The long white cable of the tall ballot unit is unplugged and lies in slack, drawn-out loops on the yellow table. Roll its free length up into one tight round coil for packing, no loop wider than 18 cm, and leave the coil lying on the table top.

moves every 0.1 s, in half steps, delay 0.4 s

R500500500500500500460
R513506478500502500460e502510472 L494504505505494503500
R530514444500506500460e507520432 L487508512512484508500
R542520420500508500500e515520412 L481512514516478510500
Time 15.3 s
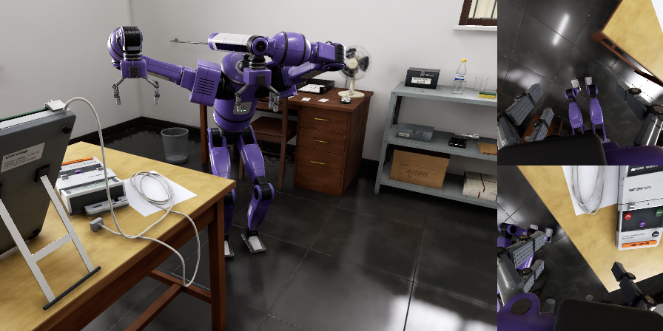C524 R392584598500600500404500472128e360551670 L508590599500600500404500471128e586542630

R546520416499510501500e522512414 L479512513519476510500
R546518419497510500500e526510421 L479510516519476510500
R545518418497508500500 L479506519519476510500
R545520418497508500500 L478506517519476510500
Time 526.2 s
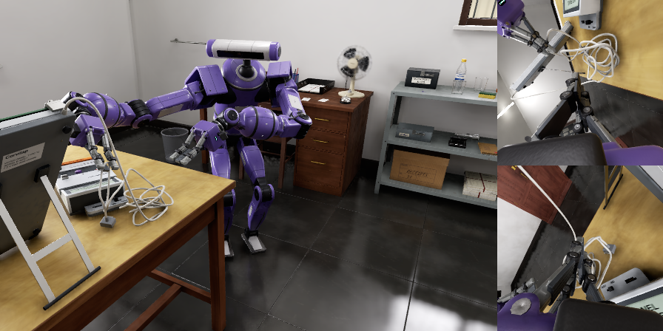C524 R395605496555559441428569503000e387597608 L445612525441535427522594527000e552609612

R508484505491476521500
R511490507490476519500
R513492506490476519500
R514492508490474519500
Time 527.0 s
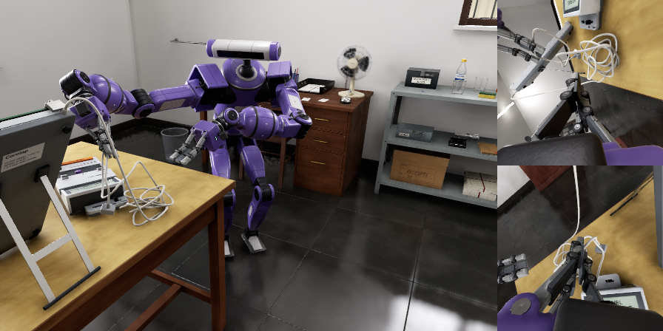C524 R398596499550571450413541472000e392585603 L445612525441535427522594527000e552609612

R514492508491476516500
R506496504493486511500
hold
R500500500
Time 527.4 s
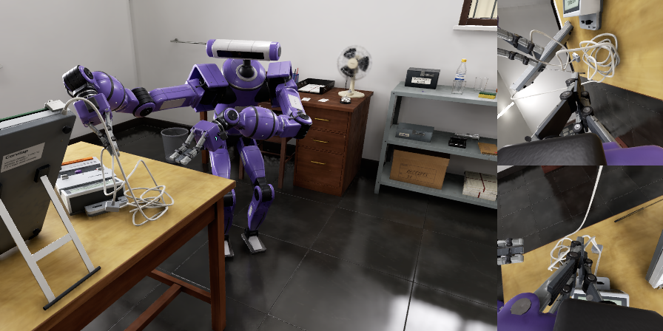C524 R401595500549574454417523450000e393584602 L445612525441535427522594527000e552609612

hold
hold
hold
hold
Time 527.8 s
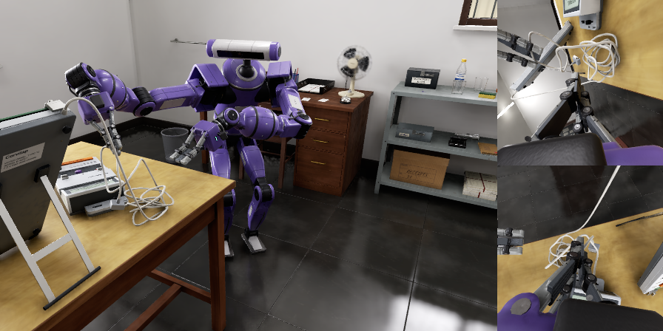C524 R402594501548576455420516442000e393584602 L445612525441535427522594527000e552609612

hold
hold
hold
hold
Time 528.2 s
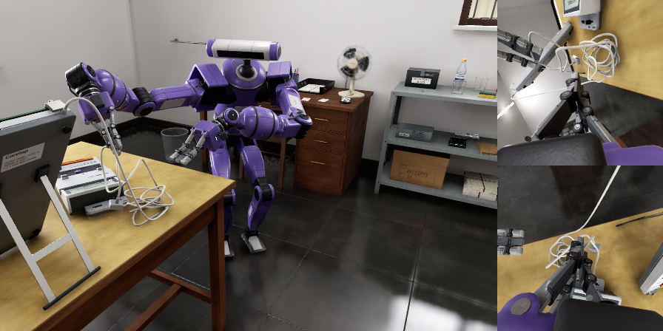C524 R402594501548576455420516442000e393584602 L445612525441535427522594527000e552609612

hold
hold
hold
hold
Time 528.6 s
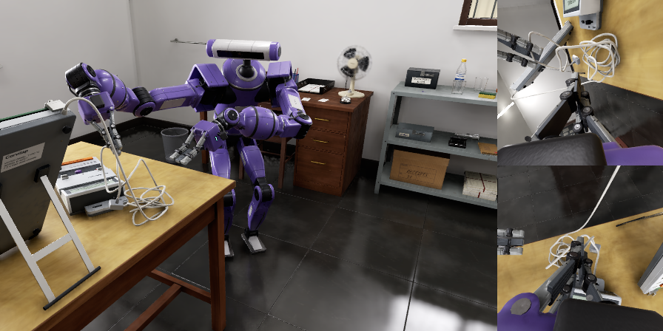C524 R402594501548576455420516442000e393584602 L445612525441535427522594527000e552609612

hold
hold
hold
hold
hold
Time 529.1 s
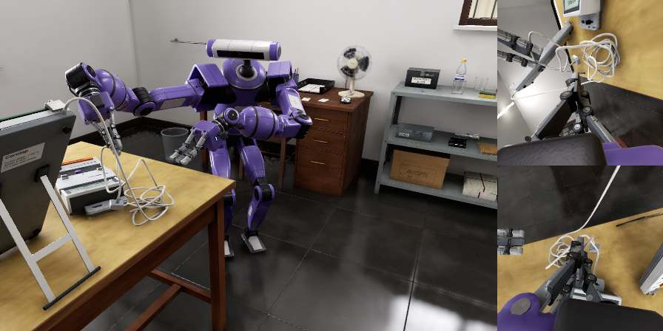C524 R402594501548576455420516442000e393584602 L445612525441535427522594527000e552609612

hold
hold
hold
hold
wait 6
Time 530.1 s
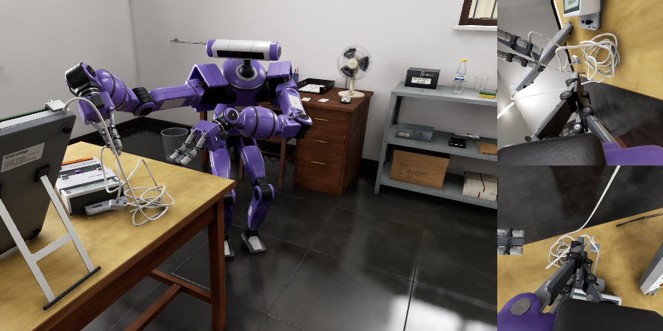C524 R402594501548576455420516442000e393584602 L445612525441535427522594527000e552609612

hold
hold
hold
hold
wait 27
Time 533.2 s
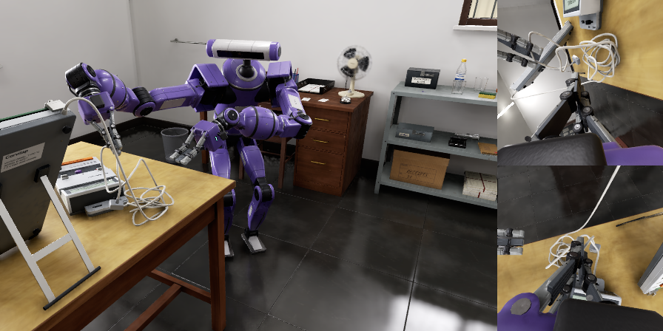C524 R402594501548576455420516442000e393584602 L445612525441535427522594527000e552609612

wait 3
R505500502495486504500
R512502504490474508500
R514504503489470510500
R515504505489470510500
R515502505489470510500
R515502505489470510500
R514502503489470510500
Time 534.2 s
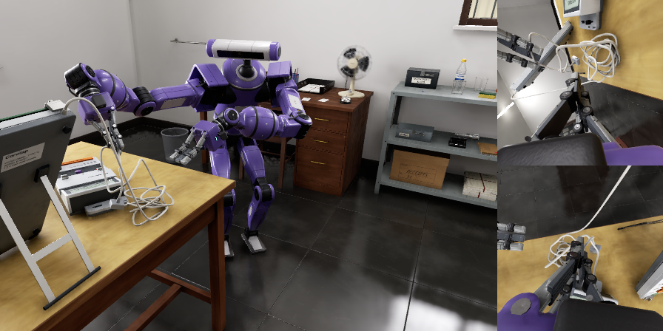C524 R403594502550575457426512434000e394583602 L445612525441535427522594527000e552609612

R512502504489470510500
R512502504488472509500
R515504505489472510500
R515504505489470510500
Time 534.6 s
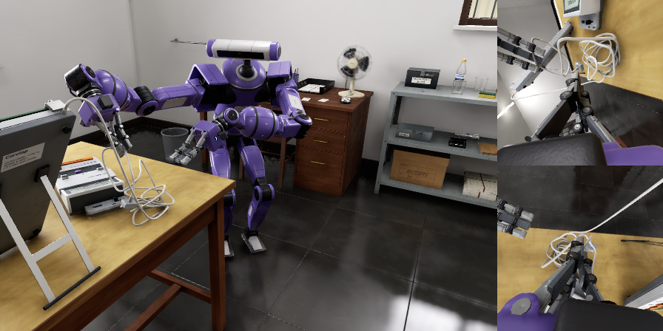C524 R406595503553576462440501420000e396582600 L445612525441535427522594527000e552609612

R512502504491472510500
R507500502495484504500
R503500501498494501500
R500500500
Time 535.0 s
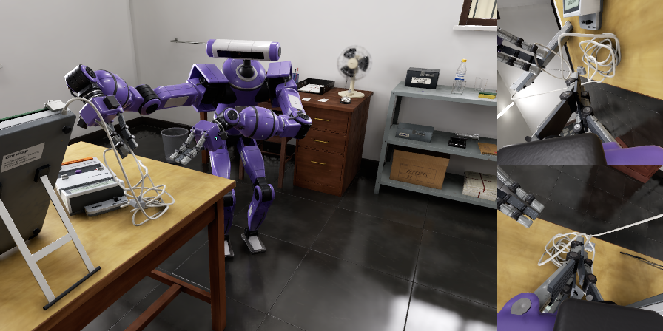C524 R409596504555577468463489408000e399580598 L445612525441535427522594527000e552609612

hold
hold
hold
hold
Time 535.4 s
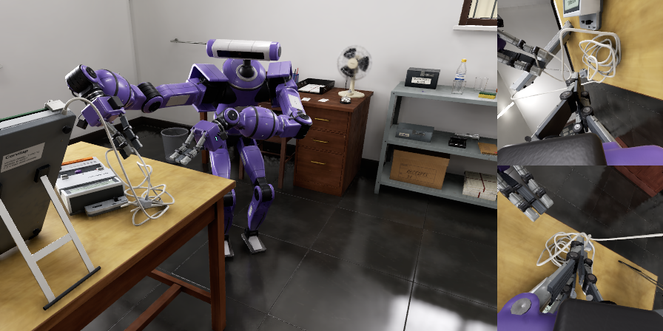C524 R411596504556578472476483404000e402578596 L445612525441535427522594527000e552609612

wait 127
R500488506503504501500 L506506511
R500476511504508500500 L514512520498500501500
R499472515504510500500 L518516525499498503500
R501476519506510500500 L516516526499498503500e523522511
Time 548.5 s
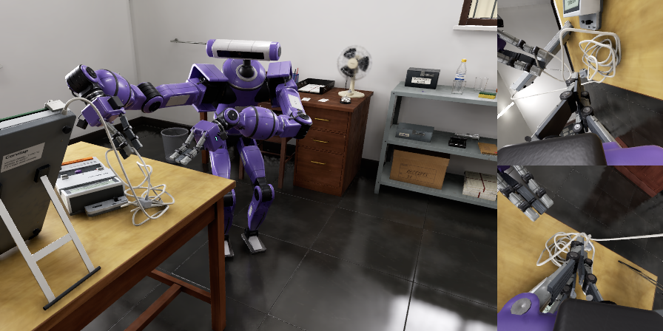C524 R411596504556578472476483404000e402578596 L445612525441535427522594527000e552609612

R502484523509510501500e476502517 L513516525498498501500
R503490526509510501500 L516516526498498501500
R503496531511512500500 L516516526
R504498533513512500500 L517516524498498501500
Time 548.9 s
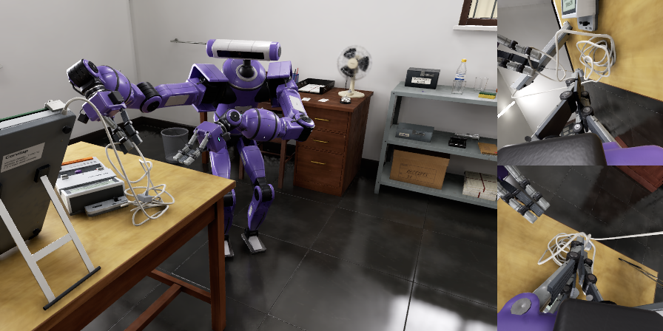C524 R411592506554579471471485405000e400578597 L448614528441534427521594527000e555613614

R504500535513510500500 L515516524
R504500535511510500500 L515516524498498501500
R502500535511512500500e471504526 L509508514
R502500533511510500500e471490526 L501502504
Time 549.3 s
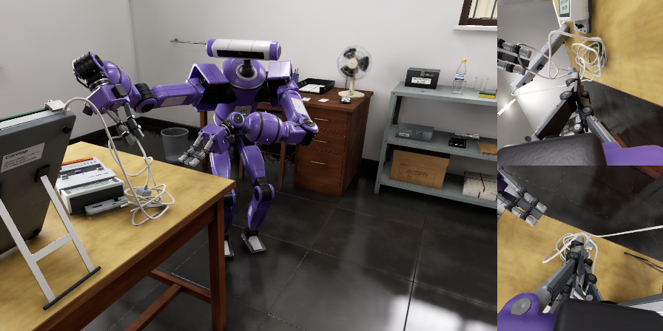C524 R412589512551582472463492407000e394580601 L451618534442533426520594526000e560618617

R501500521508506499500
hold
hold
hold
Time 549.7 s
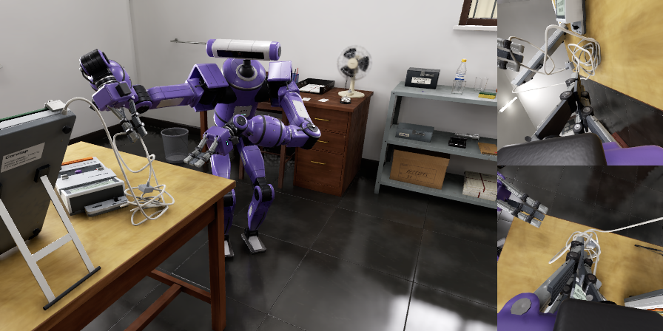C524 R412589520548584475455499411000e388582606 L454620539443531424519595525000e563623620

hold
R500500500
hold
hold
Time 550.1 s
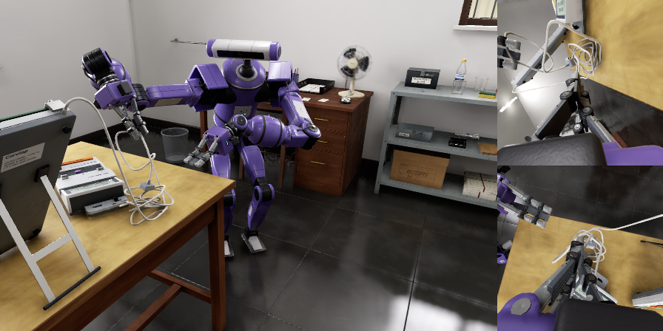C524 R413589522547585477452502412000e386581609 L454620539443531424519595525000e563623620

hold
hold
hold
hold
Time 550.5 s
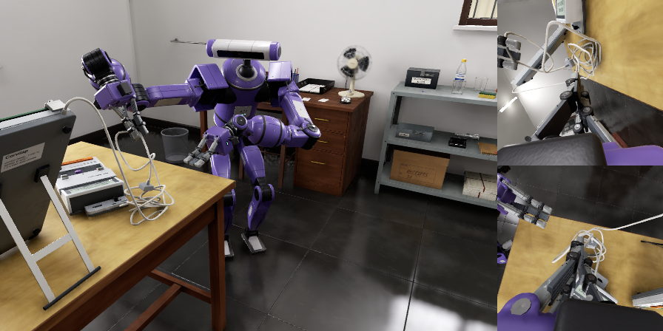C524 R413590522547585477452502412000e386581608 L454620539443531424519595525000e563623620

hold
hold
hold
hold
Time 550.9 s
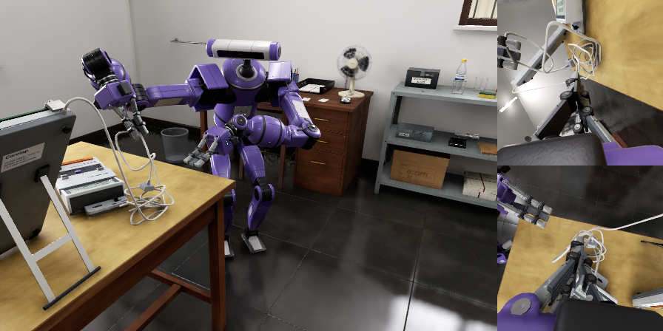C524 R413590522547585477452502412000e386581608 L454620539443531424519595525000e563623620

hold
hold
hold
hold
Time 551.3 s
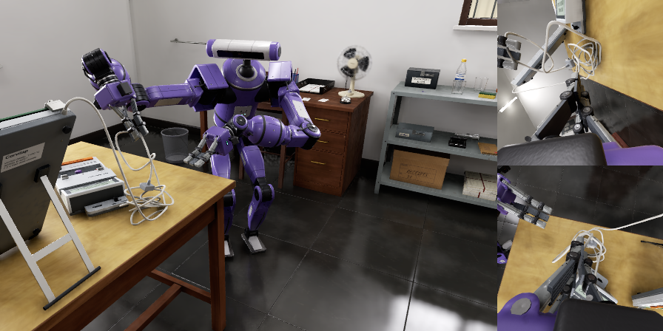C524 R413590522547585477452502412000e386581608 L454620539443531424519595525000e563623620

hold
hold
hold
hold
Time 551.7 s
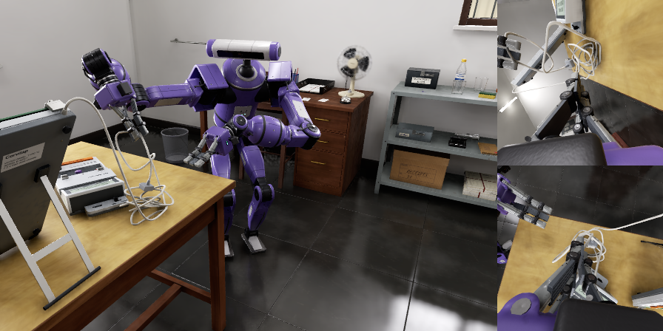C524 R413590522547585477452502412000e386581608 L454620539443531424519595525000e563623620

hold
hold
hold
hold
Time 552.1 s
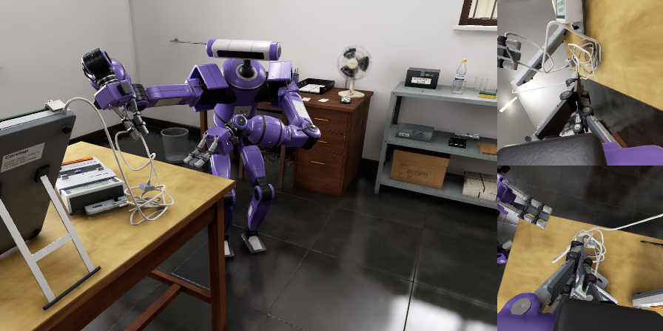C524 R413590522547585477452502412000e386581608 L454620539443531424519595525000e563623620

hold
hold
hold
hold
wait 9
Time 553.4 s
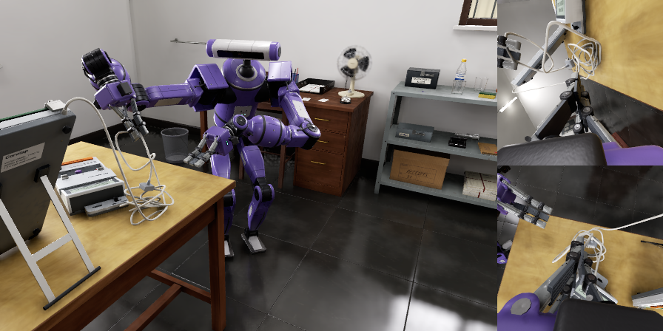C524 R413590522547585477452502412000e386581608 L454620539443531424519595525000e563623620

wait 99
R503502509499504498500 L492502503501502508536
R507506519500508496500 L485502506502506516500
R508506523500508496500 L481502507501506519500e497520510
R510506522500508494500 L481498505500506517500e495520510
R511508524502508493500 L482500504500506517500
R509506524502508495500 L483500506501506519500e485538518
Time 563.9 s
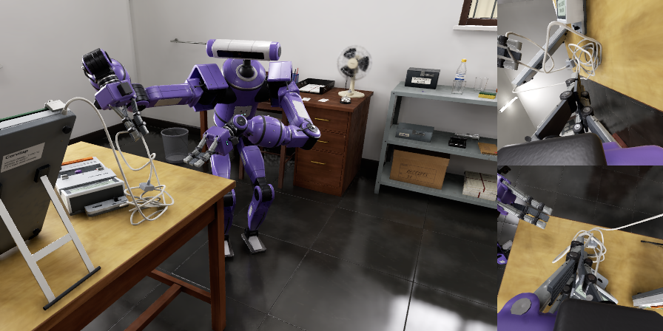C524 R413590523547585476451502413000e385581610 L453621539441530425517595525000e563624620

R508506523502508495500 L483502506501506519500e479546523
R510506522502508495500 L481500507500506517500e473550525
R505504513e486500520 L481502505500506517500e471548526
L482502504500506517500e473542525
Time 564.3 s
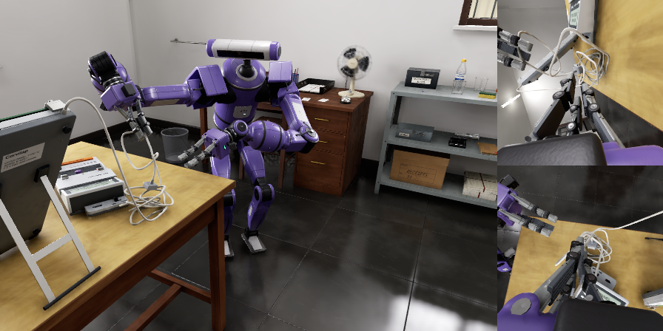C524 R415592528549583473446505416000e378583617 L449621540434522428505597525018e562629623

R500498500500500500500 L491500503500504511500
L498500501500500504500
hold
hold
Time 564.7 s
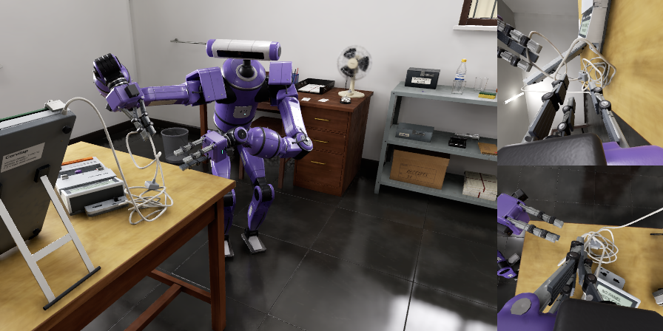C524 R417593532550582471441507419000e374584622 L446621541429514431495597526036e556639627

L489510493483504495490e491506505
L478518487469508492500e481510505
L470522481468510493500e477504500
L469516479472508493500e476494492
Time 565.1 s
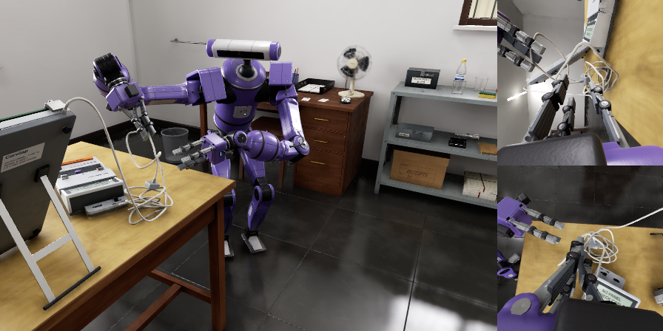C524 R417593532550582471441507420000e374583622 L444621542427509432489596525036e554642629

L466508476477504496500e468488488
L462504473485502499500e458484485
L457500469492502503500e451480484
L456498467497500503500
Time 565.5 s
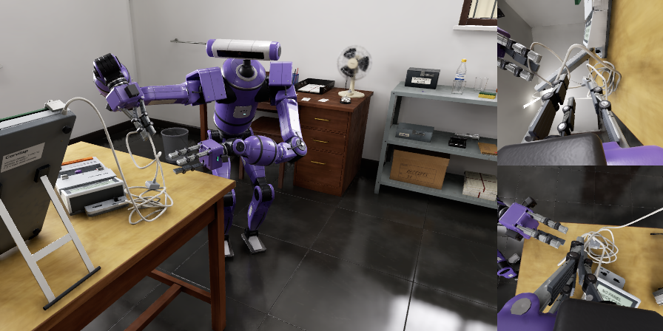C524 R417593532550582471441508420000e374583622 L440624539424501435494599509033e551643630

L459496470498500505500
L463492475498500507500
L473488478503500508500
L477484485505500509500
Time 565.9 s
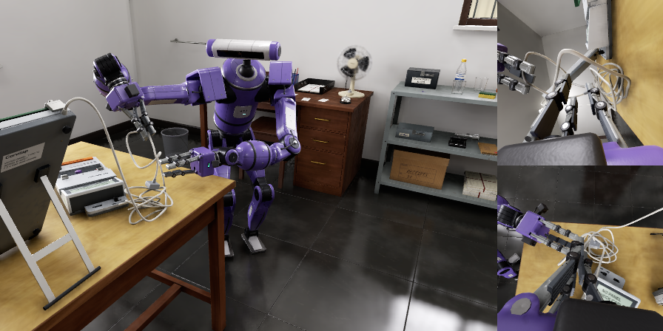C524 R417593532550582471441507420000e374583622 L431625533422494438495600496026e543639626

L485480488506500511500
L489480493508500510500
L496488495505500507500
hold
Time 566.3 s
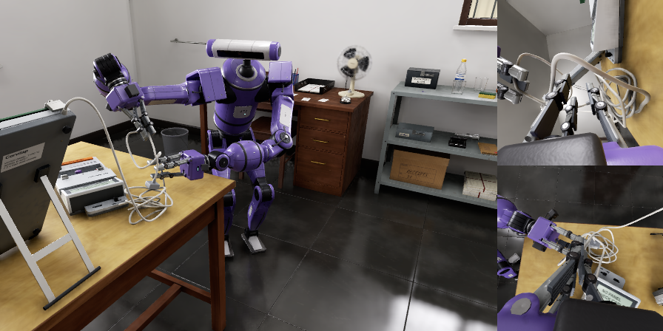C524 R417593532550582471441508420000e374583622 L423623527422489438490599496026e534632622

hold
hold
L497490497506502504506
L493480492512502510500
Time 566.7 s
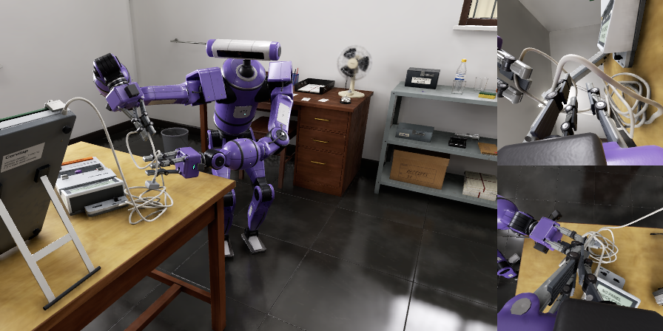C524 R417593532550582471441508420000e374583622 L421620525423487438483599500026e530630621

L492476490514502510500
L490482491512502509500
L485484488509502507500
L483492487508502505500
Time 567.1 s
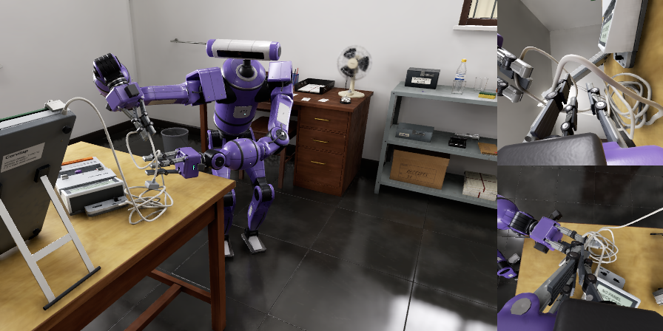C524 R417593532550582471441508420000e374583622 L421619525423486438481598502026e530629621

L479492484506500504500
L481496483503500503500
L488496491
L497498497502500499500
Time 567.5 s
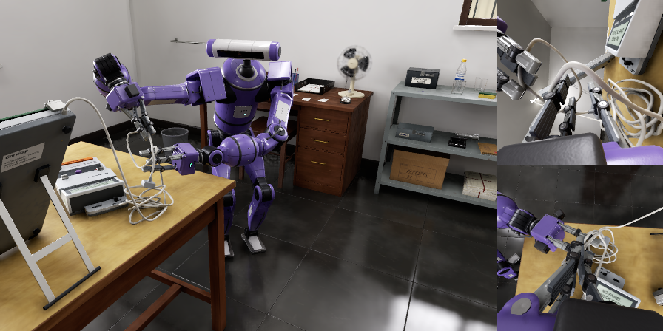C524 R417593532550582471441507420000e374583622 L419615522423486438474596511032e528623618

hold
hold
hold
hold
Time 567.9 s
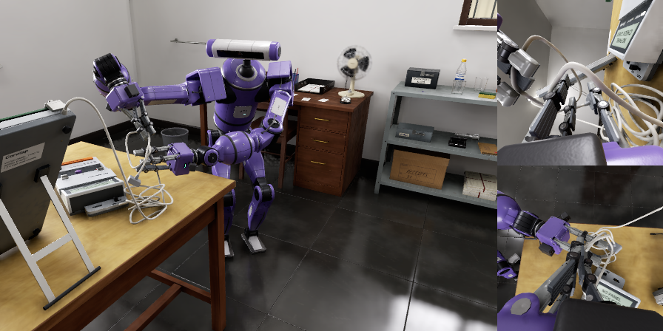C524 R417593532550582471441507420000e374583622 L415614519423486438472595513032e523617617

hold
hold
R503498503
R511494513500496496500
